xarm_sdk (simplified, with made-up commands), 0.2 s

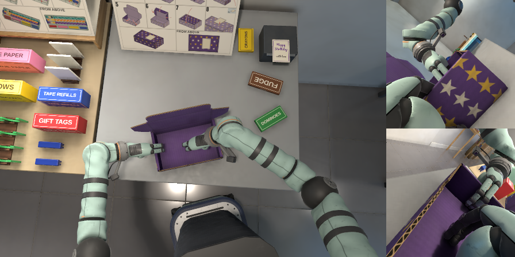R 458 -22 799, 0 1 -100, 14 99 0, 33, tips 12 18 105, 17 63 106, 4 63 106. L 481 116 797, -1 -47 -88, 3 88 -47, 15, tips 13 -28 103, 18 -61 104, 4 -50 104. Base. Camera 350 17 1745, 18 -4 -98, -24 -97 0
right.set_servo_cartesian([458.1, -21.7, 799.5, 179.7, -0.2, 171.8])
right.set_gripper_position(349)
right.move_thumb(12.3, 17.7, 104.8)
right.move_index(17.3, 63.2, 105.5)
right.move_middle(3.5, 63.5, 105.6)
left.set_servo_cartesian([480.5, 115.8, 797.3, -151.9, 0.3, 178.2])
left.set_gripper_position(160)
left.move_thumb(13.4, -27.6, 103.4)
left.move_index(17.8, -60.5, 104.3)
left.move_middle(3.6, -50.1, 103.9)
base.move(0.0, 0.0, 0.0)

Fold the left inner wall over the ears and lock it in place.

right.set_servo_cartesian([459.1, -22.3, 832.6, 179.8, -0.3, 171.5])
right.set_gripper_position(729)
right.move_thumb(12.7, -2.3, 104.2)
right.move_index(17.4, 80.6, 105.0)
right.move_middle(3.5, 80.9, 105.1)
left.set_servo_cartesian([480.5, 116.4, 809.7, -154.6, -0.1, 177.7])
left.set_gripper_position(205)
left.move_thumb(13.4, -26.2, 103.4)
left.move_index(17.8, -63.5, 104.3)
left.move_middle(3.6, -52.7, 103.9)
base.move(0.1, 0.1, 0.0)
